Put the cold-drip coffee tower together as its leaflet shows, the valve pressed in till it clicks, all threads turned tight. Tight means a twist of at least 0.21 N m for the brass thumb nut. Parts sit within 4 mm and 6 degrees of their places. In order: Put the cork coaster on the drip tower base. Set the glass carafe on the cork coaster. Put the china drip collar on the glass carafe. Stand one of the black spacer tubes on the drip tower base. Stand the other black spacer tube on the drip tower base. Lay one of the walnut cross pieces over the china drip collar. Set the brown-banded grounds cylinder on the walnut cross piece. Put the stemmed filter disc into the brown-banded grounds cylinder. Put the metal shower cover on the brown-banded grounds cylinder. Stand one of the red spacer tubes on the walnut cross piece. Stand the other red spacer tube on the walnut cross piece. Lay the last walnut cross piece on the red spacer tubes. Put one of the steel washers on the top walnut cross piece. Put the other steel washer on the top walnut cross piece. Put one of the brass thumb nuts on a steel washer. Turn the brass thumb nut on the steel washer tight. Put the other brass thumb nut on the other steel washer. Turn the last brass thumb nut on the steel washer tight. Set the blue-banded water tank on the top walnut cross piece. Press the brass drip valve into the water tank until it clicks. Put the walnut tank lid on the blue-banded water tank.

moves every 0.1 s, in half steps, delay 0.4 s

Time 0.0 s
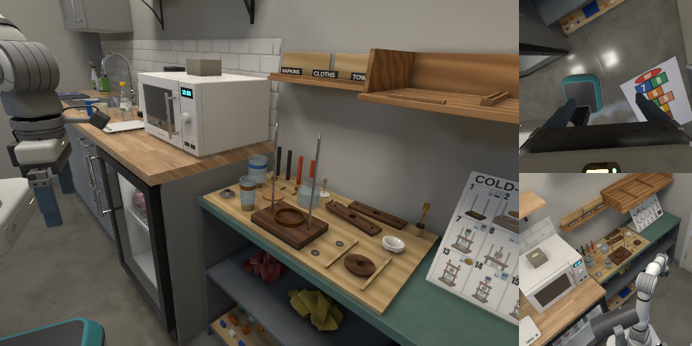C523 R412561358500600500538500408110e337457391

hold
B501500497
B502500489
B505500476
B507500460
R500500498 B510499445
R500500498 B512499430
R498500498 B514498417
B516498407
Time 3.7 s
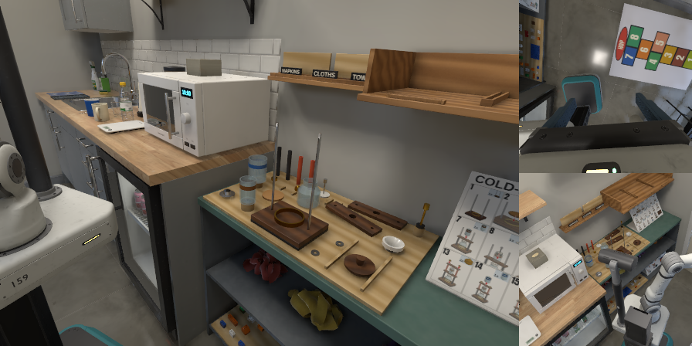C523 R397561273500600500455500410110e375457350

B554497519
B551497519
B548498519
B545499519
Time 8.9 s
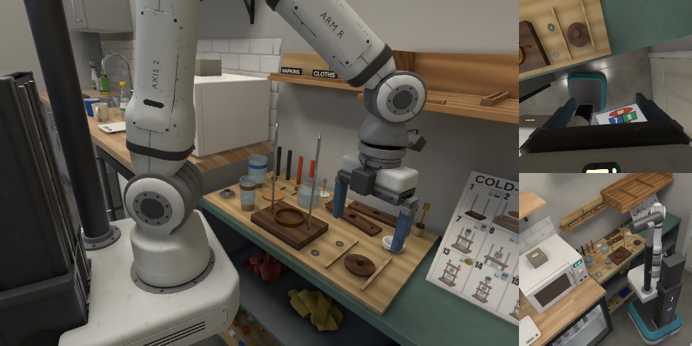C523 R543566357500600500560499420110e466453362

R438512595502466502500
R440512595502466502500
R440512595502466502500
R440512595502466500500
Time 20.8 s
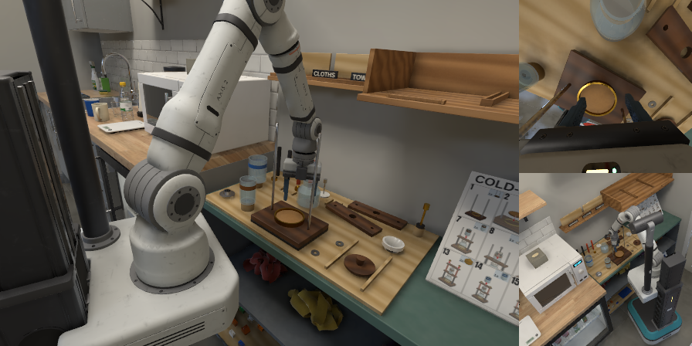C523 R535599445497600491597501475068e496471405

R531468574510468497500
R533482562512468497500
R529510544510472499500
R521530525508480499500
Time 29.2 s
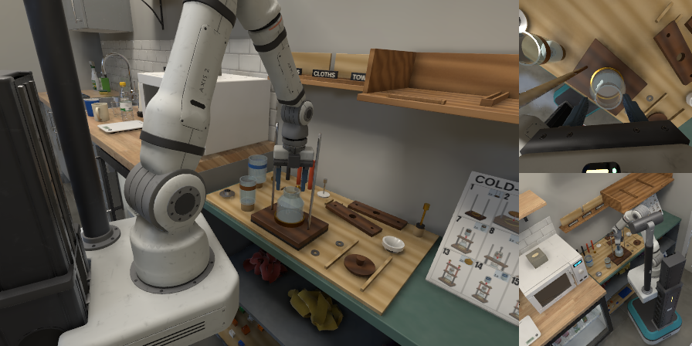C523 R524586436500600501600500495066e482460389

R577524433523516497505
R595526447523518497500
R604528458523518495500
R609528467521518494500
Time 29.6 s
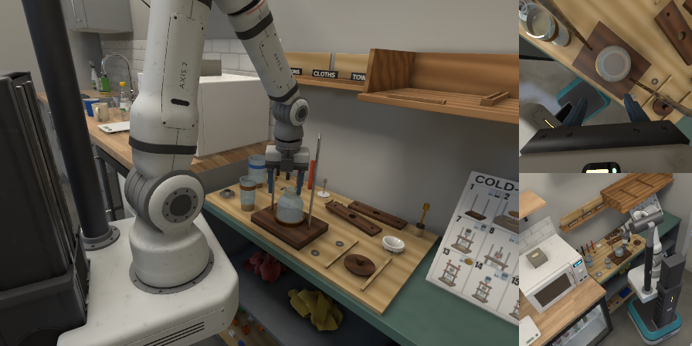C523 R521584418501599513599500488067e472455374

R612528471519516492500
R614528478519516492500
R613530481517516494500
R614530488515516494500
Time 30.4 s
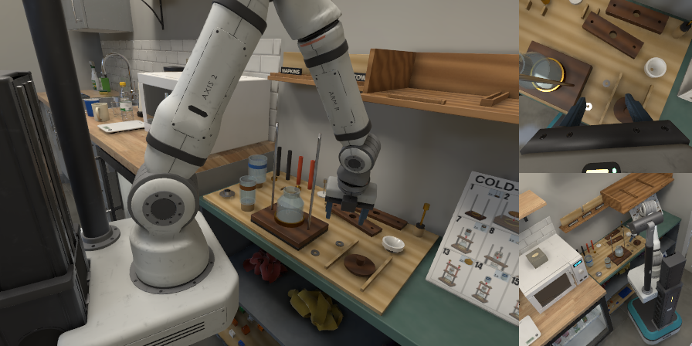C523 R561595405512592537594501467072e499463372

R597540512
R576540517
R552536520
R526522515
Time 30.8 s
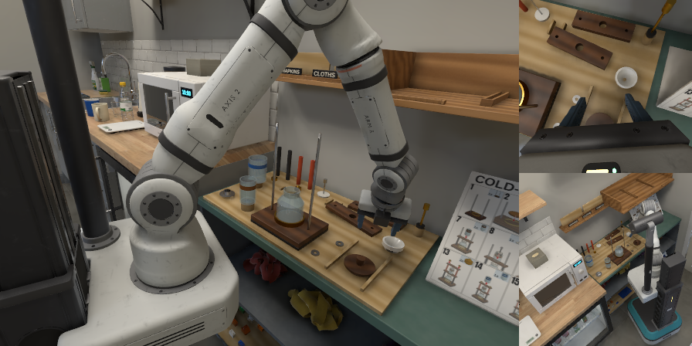C523 R583602405519589542591501458072e516472372

R509508507
hold
hold
hold
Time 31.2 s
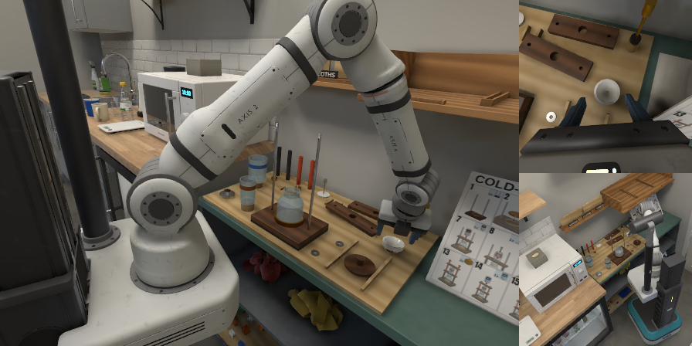C523 R597609408519589542591501458072e528483374

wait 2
R505518509
R508536515
R510542519
R508532515
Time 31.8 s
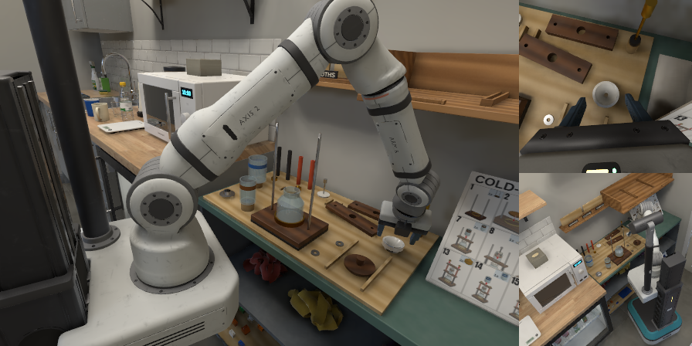C523 R597610408519588542591500457072e529484374

R503516510
hold
hold
R500498498500500500473
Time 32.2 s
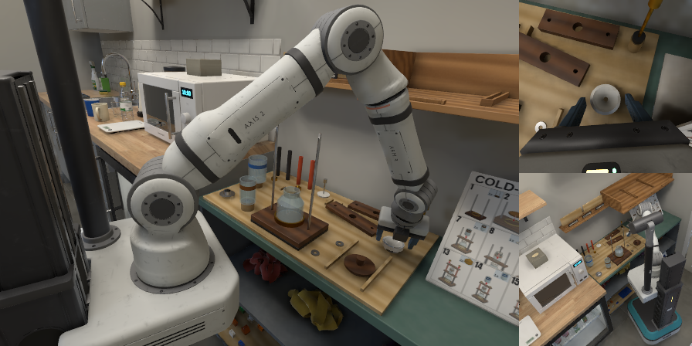C523 R599617411519589542591501458072e533489377

hold
R500500500
hold
hold
hold
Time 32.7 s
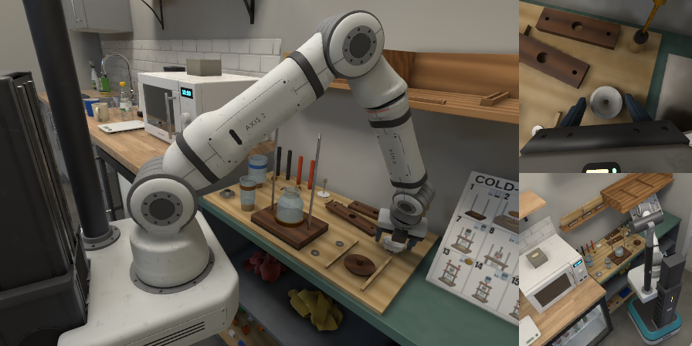C523 R599617412519589542591500458072e533490377

hold
hold
R494480499
R486458496
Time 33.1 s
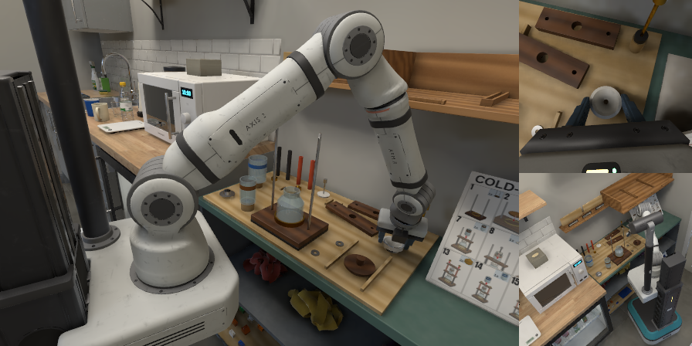C523 R599617412519589542591500458057e533490377

R471434492500504500500
R453424486498508502500
R440418483496520502500
R434416480496530503500
R430418481495536505500
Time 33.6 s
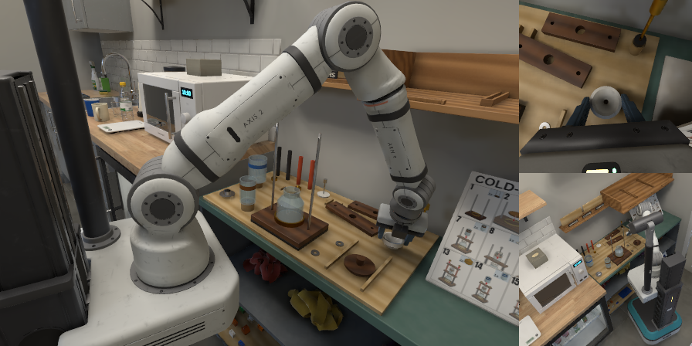C523 R597612412520588542590500457056e531487376

R428420483493538505500
R423424485493538505500
R419426486495536505500
R415430490498534504500
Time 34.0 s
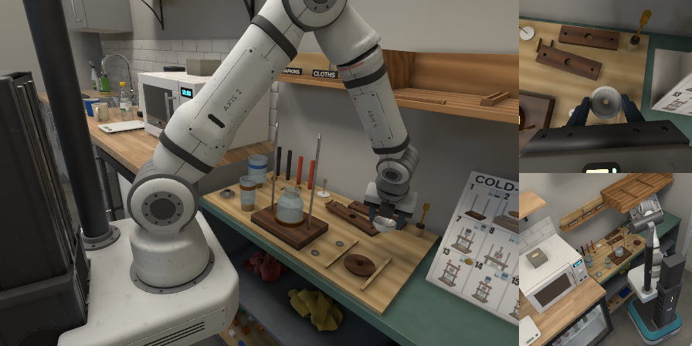C523 R586596408525590537583500444056e516473374

R412434493498532504500
R407438499498528504500
R405444505500526502500
R402454514500522500500
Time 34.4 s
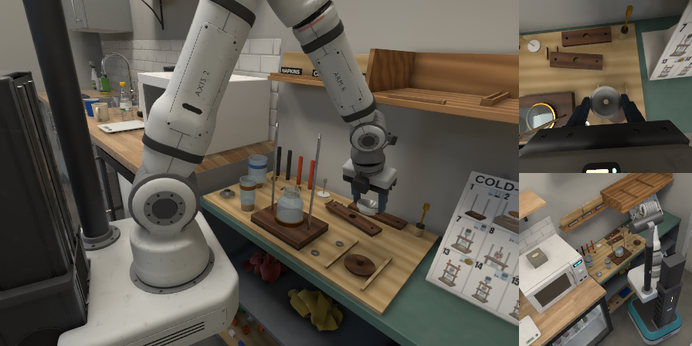C523 R570581405530591527566500425056e493460372

R400462524500520500500
R405478539500516500500
R411494552502512498500
R426512566502508496500
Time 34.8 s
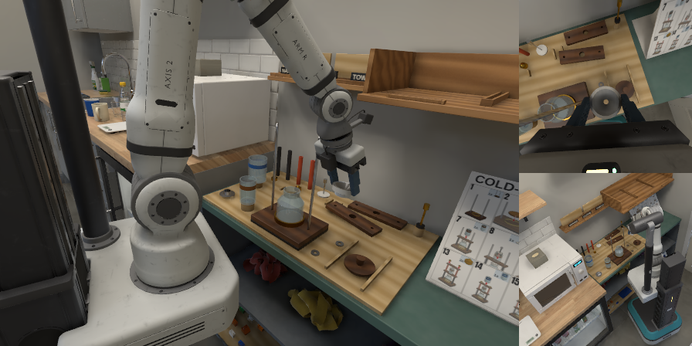C523 R552569405534592520550500413056e469454367

R440526575502504496500
R462540584502502496500
R479548590503500494500
R496552584505498495500
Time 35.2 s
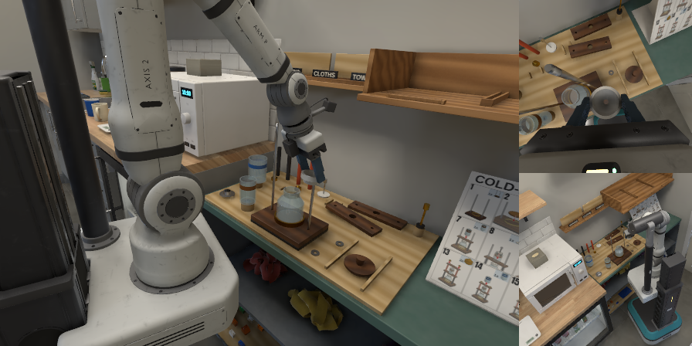C523 R533565412538591517541500409056e453453359

R505552573505496495500
R508550549
R505544529
R503526510
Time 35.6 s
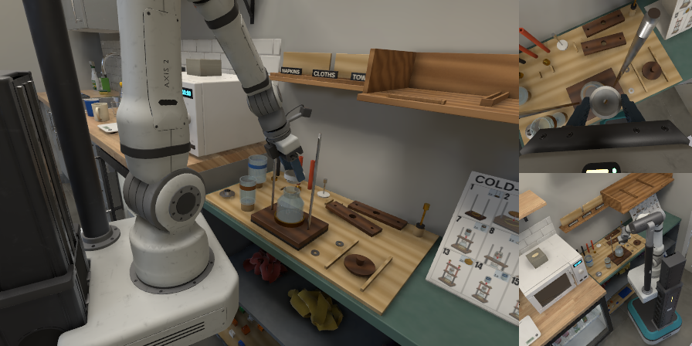C523 R526573428541590517539500408056e460453365

hold
hold
hold
hold
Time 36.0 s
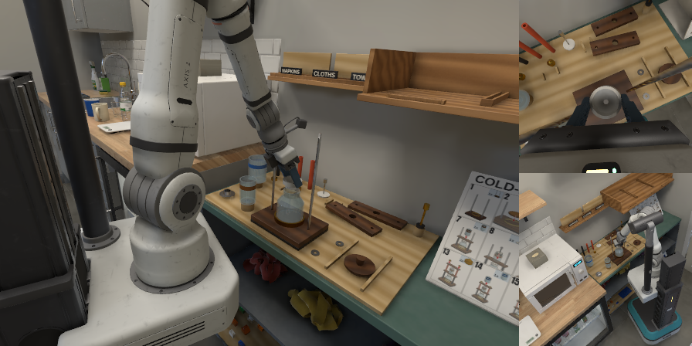C523 R526582437542589519541500409056e469455379

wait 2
R500502502
R502506502500498500500
R502510502
R502512500
R500512498
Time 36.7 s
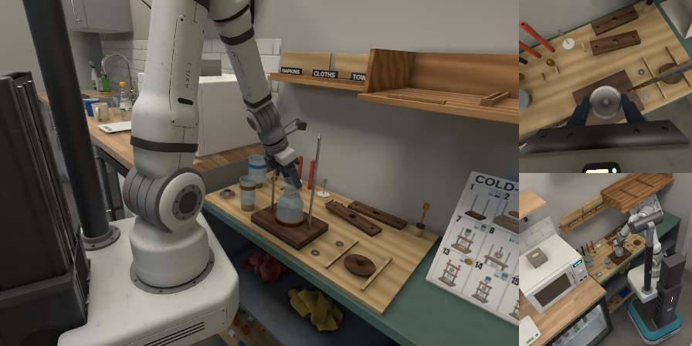C523 R527583437542589519541501409056e470455380

R500512498
R500512500
R500512500
R498508500
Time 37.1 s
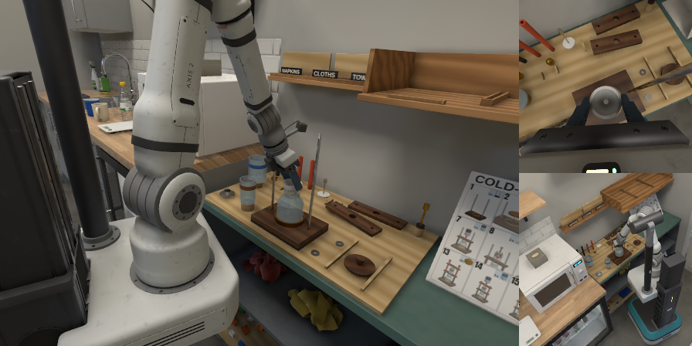C523 R527585437542589520541501409056e472456383

hold
hold
R500500500
hold
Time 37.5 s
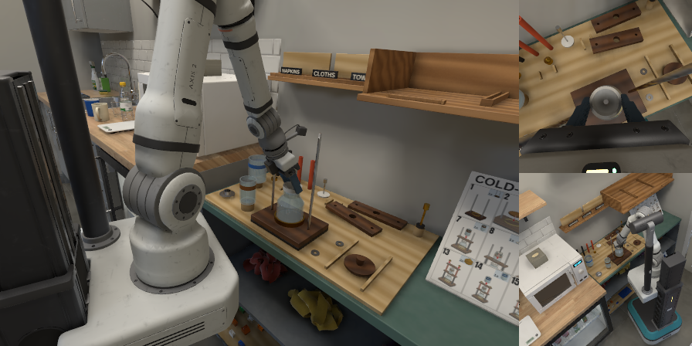C523 R527587437542589519541500409056e473457384

hold
R500500500500500500513
hold
hold
hold
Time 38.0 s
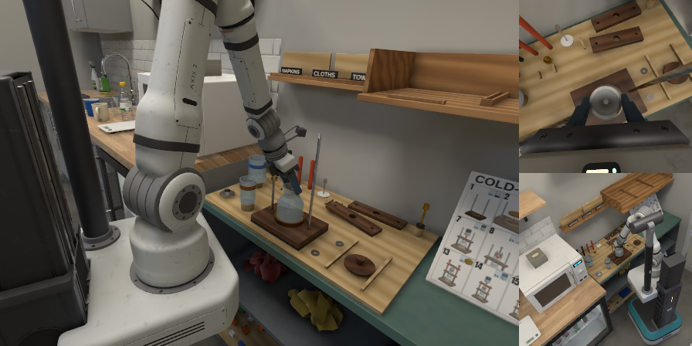C523 R527587437542589520541501409056e473457385

hold
hold
R495474493
R488446486500500500491
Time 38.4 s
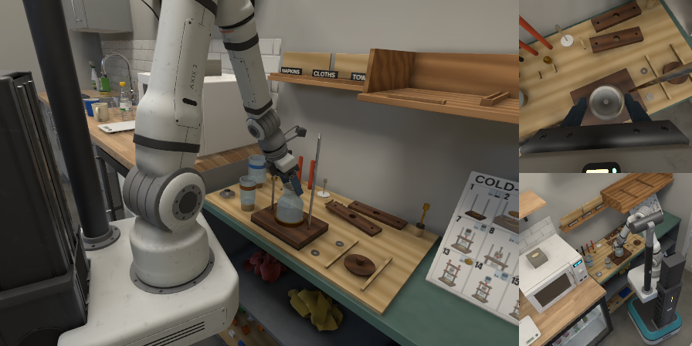C523 R527587437542589520541501409069e473457385

R462426481
R437428486500500500484
R422444513
R418460544500500500492
R428482576
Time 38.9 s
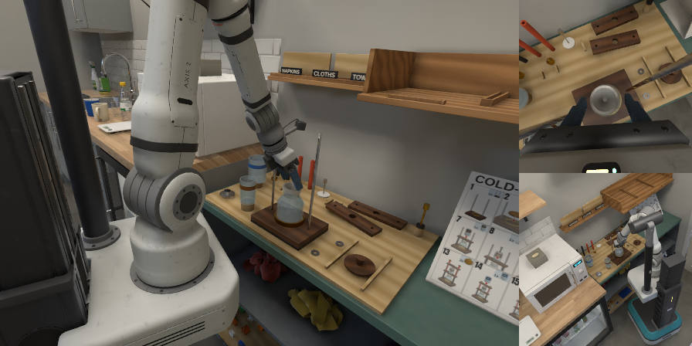C523 R525581436542589520541501409068e469455379

R442496596500500502493
R459508606
R472512611500500500495
R486516613502500496500
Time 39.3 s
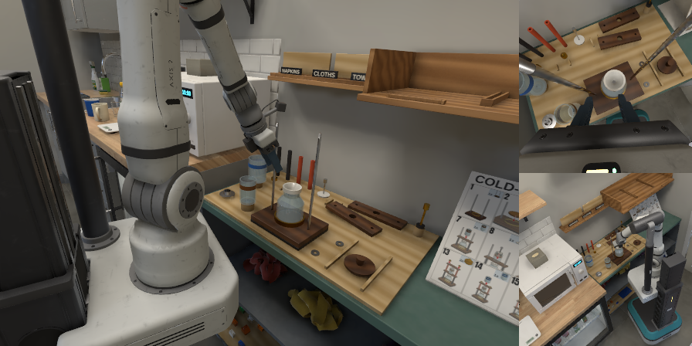C523 R510570439543588520541500409046e459453366

R498518615505500493500
R509518612505500489500
R519518613506498487500
R527518612508498485500
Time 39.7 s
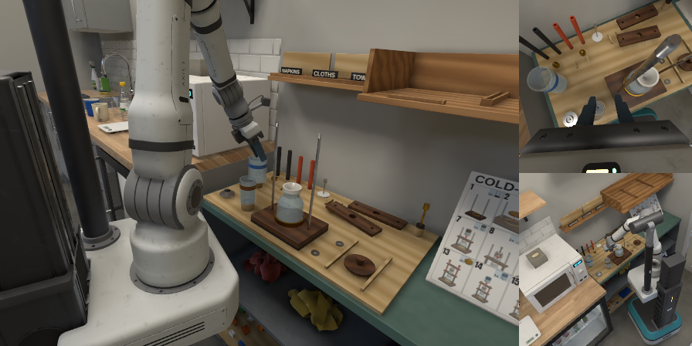C523 R502572463543588519541500409034e462456385

R535518609508500483500
R544518606508500483500
R550518605508498485500
R558518602508498487500
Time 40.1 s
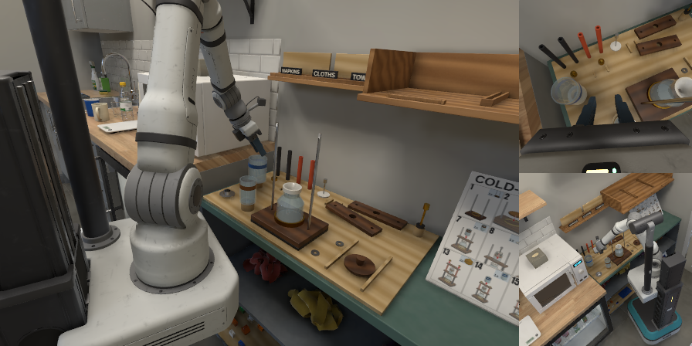C523 R504576485550584522541500409034e464463405

R561518596505498489500
R564518588
R565520576
R561520560
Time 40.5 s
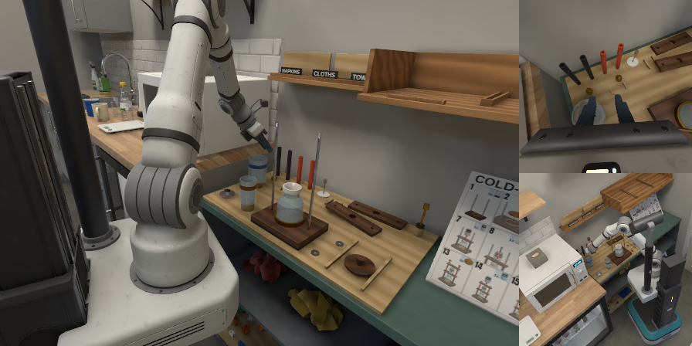C523 R512579503557578526541500409034e466470417

R549520542
R530512522
hold
hold
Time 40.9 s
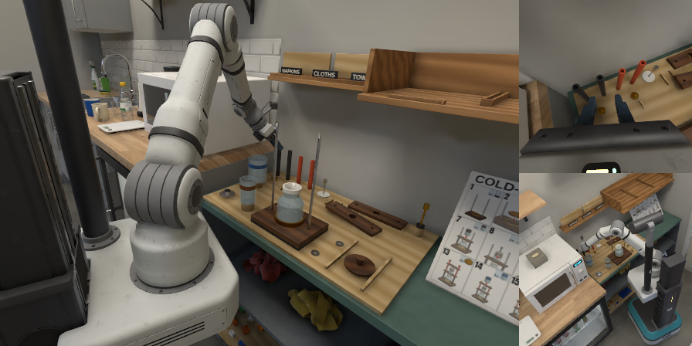C523 R524583521560575527542499409034e471481431

R500500500
R500500500502500500500
R500500500
hold
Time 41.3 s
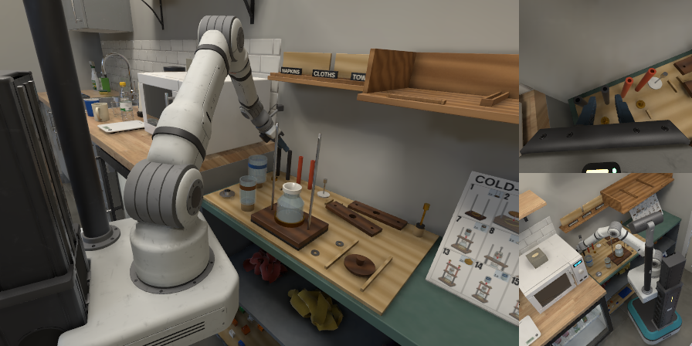C523 R529585525560575527542500409034e475487435

hold
hold
R511512505
R521524509
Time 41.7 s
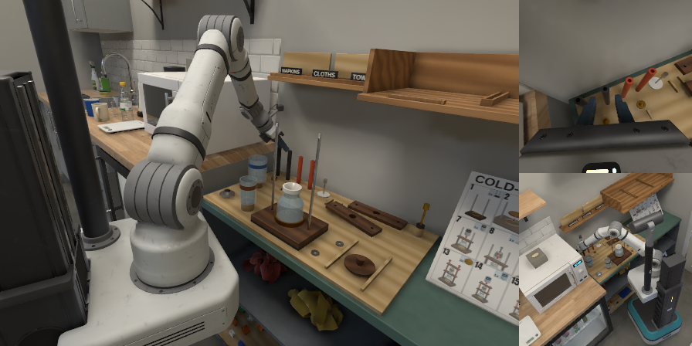C523 R529585525560575528542500409034e475486435

R529534512
R529534514
R523528511
R517522508
R510510503
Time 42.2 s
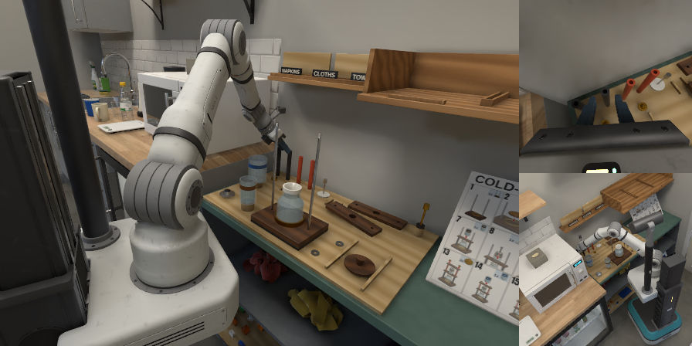C523 R532589526560575528542500409034e477490437

hold
hold
R500498500500500500466
hold
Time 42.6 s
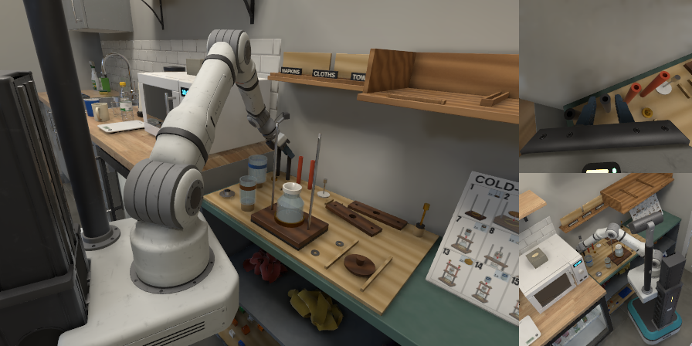C523 R536594528560575528542500409034e479493440

hold
hold
hold
hold
hold
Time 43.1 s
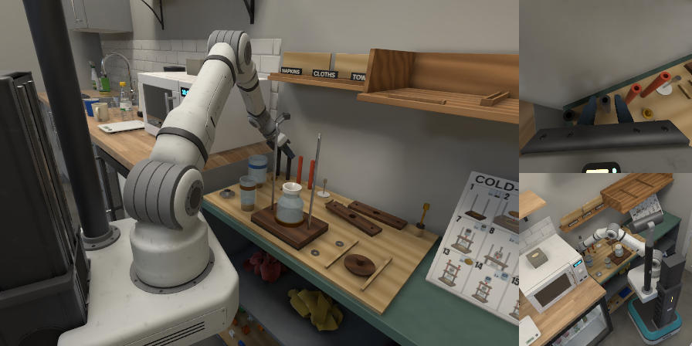C523 R536594528560575528542500409028e479494440

hold
R500476500
R500450498
R497422490
R493408477
R487402456
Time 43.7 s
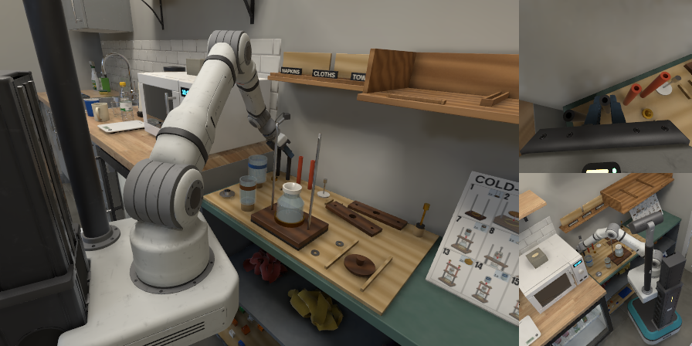C523 R536594528560575528542500409016e479494440

R481404439
R478408429
R477412425
R477412423498502500500
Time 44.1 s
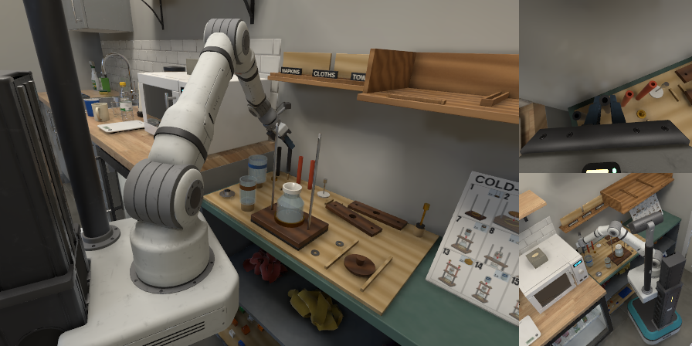C523 R535581526560575528542500409016e478486434

R477414423498504500500
R477414425500506502500
R477414423500508502500
R477412423500508500500
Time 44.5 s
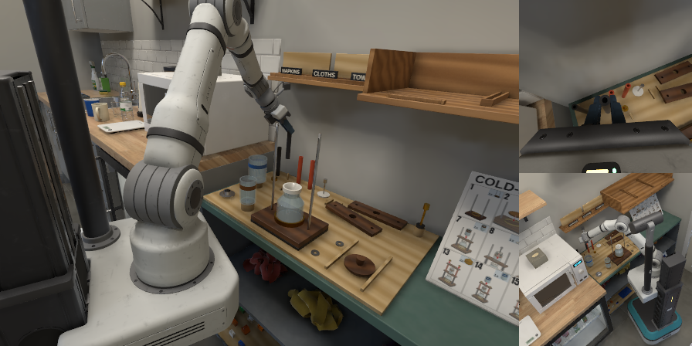C523 R531560511560575529542501409016e472469414

R475412422498508500500
R475412422498508500500
R475414422498508502500
R475416420500506502500
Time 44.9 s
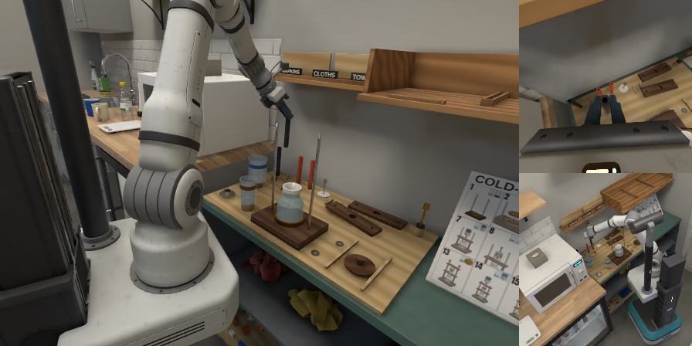C523 R528545498561575527539501408016e468461401

R475416420500506500500
R476420415498506500500
R474430412498506500500
R477450411
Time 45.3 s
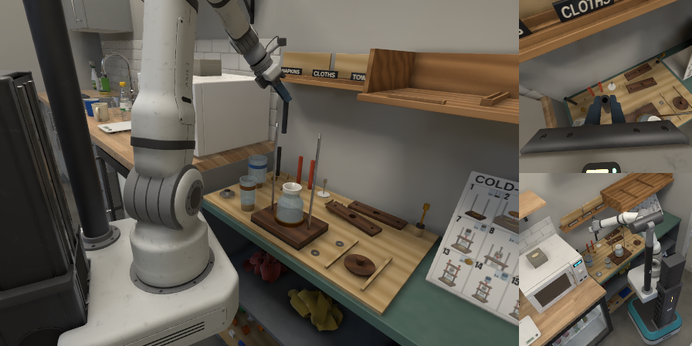C523 R522525480562575523534500406016e461454378

R478472415500504500500
R484498436
R491518459
R496518481
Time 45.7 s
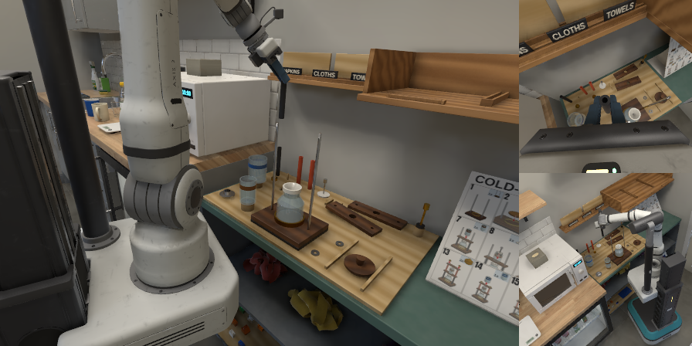C523 R518511466563575521532500405016e458453364

R499508494
hold
hold
hold
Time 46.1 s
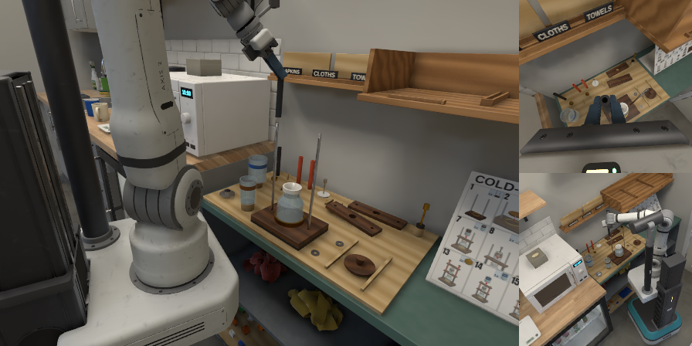C523 R515509452563575520530500405016e454454351

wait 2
R500502500
R500506500
R500508500
R500510500
R500510500
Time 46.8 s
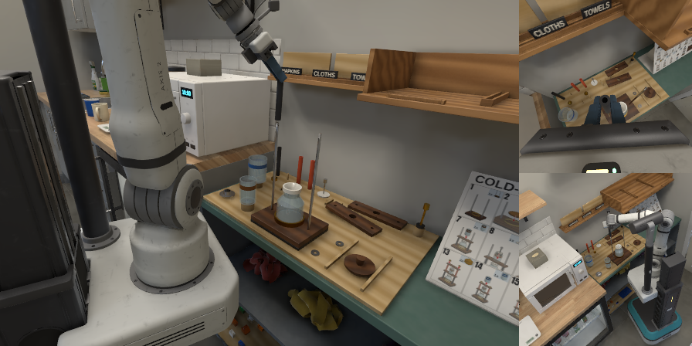C523 R515511451563575520530500405016e454454350

R500510500
R500508500
hold
hold
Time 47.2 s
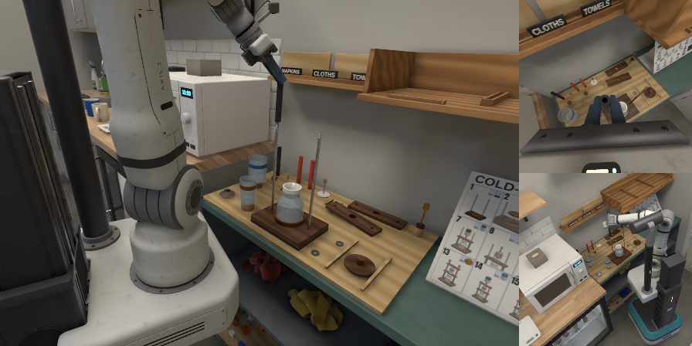C523 R515512451563575520530500405016e454454350

hold
R500520500
R500544500
R500572500
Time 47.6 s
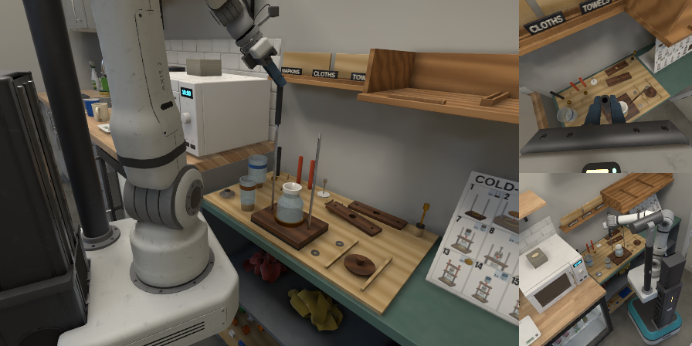C523 R515514451563575520530500405016e454454351

R500590500
R500606500
R500612500
R502614500
R502614500
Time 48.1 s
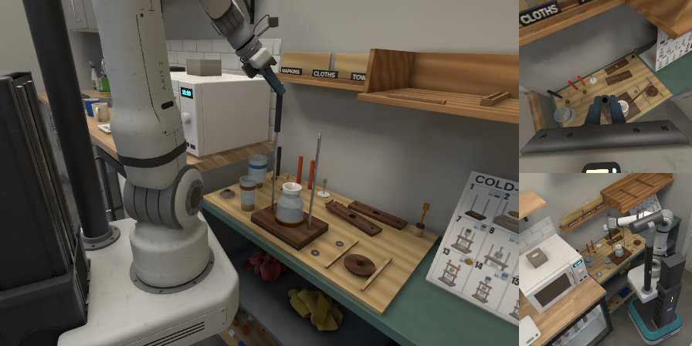C523 R515521451563575520530500405016e455453352

R502614500
R502616500498500502500
R502614500
R502610500
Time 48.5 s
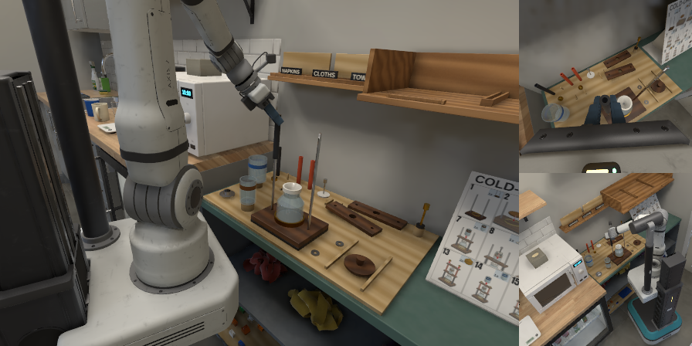C523 R515543451563575520530500405016e457453361

R502600500
R502586500
R502564500
R502544500
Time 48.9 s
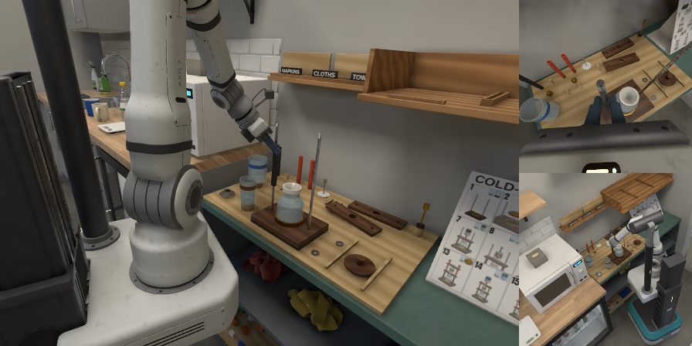C523 R514566451563576519530499404016e461454377

R502522500
R502508500
hold
hold
